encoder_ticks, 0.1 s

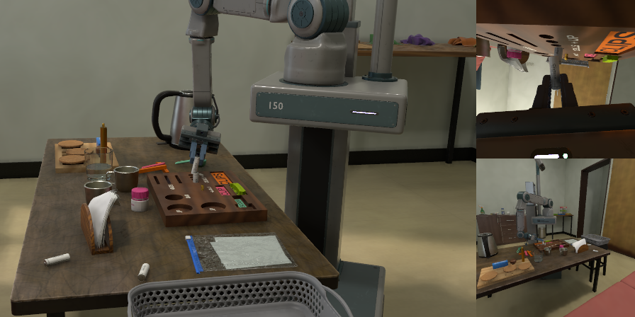R joints 120 80 -5 98 46 75 -14, 20 -304 85, 91 23 -34, -31 93 -19, 13. Torso joints 439. Base. Camera 1535 203 512, -94 -24 -26, -26 96 4
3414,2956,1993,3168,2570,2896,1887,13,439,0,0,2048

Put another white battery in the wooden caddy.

3413,2964,1993,3160,2571,2892,1886,7,439,0,0,2048
